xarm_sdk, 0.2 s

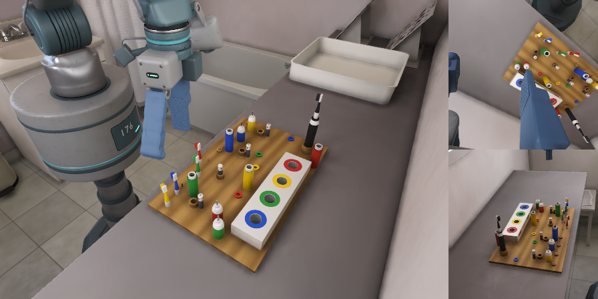R 475 -238 327, 0 0 -100, 0 100 0, 90. Camera 666 -603 616, -21 73 -65, 96 28 0
arm.set_servo_cartesian([474.9, -238.4, 327.0, 179.9, -0.1, -180.0])
arm.set_gripper_position(850)

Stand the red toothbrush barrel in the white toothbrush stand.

arm.set_servo_cartesian([474.8, -238.9, 326.7, 179.9, -0.1, -180.0])
